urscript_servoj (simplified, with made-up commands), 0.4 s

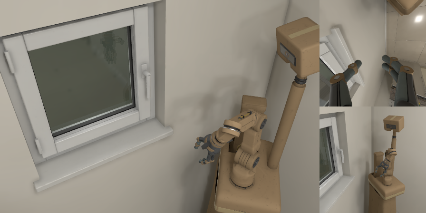R joints 28 -3 77 -76 129 -124, 199 -196 1348, -20 -43 -88, 70 57 -44, 43, tips 0 -31 122, 10 26 123, -10 26 123. Torso joints 588. Camera 1073 -144 2285, -75 -19 -63, -24 97 0
servoj([0.4885, -0.0568, 1.3373, -1.3251, 2.2594, -2.1670])
rq_move(152)
set_thumb([0.000, -0.031, 0.122])
set_index([0.010, 0.026, 0.123])
set_middle([-0.010, 0.026, 0.123])
set_torso([0.588])

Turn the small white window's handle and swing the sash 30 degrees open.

servoj([0.5453, -0.0573, 1.3825, -1.4213, 2.1414, -1.9043])
rq_move(145)
set_thumb([0.000, -0.030, 0.122])
set_index([0.010, 0.030, 0.123])
set_middle([-0.010, 0.030, 0.123])
